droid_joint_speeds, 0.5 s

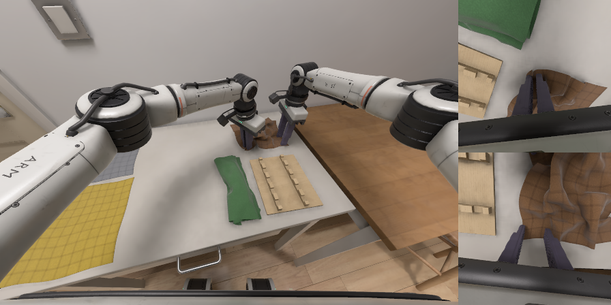R joints 91 19 -104 44 -79 81 -73, 627 -223 819, -1 0 -100, 99 12 -1, 40. L joints 89 -8 -102 44 97 -71 5, 590 -74 816, 13 -14 -98, 72 69 0, 8. Torso joints 294. Base. Head 0 48. Camera 148 0 1261, 67 0 -74, 0 -100 0

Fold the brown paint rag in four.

[-0.02, -0.01, 0.00, -0.01, 0.00, -0.02, 0.00, 0.69, 0.00, 0.00, 0.00, 0.00, 0.00, 0.00, 0.00, 0.96, 0.000, 0.000, 0.000, 0.000, 0.00, 0.00]
